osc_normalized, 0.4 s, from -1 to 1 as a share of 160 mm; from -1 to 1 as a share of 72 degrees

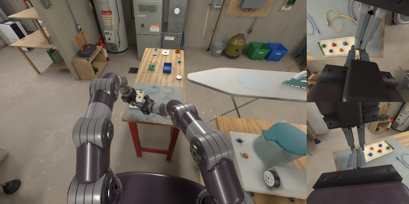R 596 194 87, 42 82 -39, 91 -34 25, 5. L 609 225 82, 15 -19 -97, -92 33 -21, 18. Camera 22 12 792, 65 8 -75, 13 -99 0

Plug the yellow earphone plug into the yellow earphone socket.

[-0.014, -0.048, -0.006, 0.000, 0.000, 0.000, 0.99, 0.000, 0.000, 0.000, 0.000, 0.000, 0.000, 0.99]
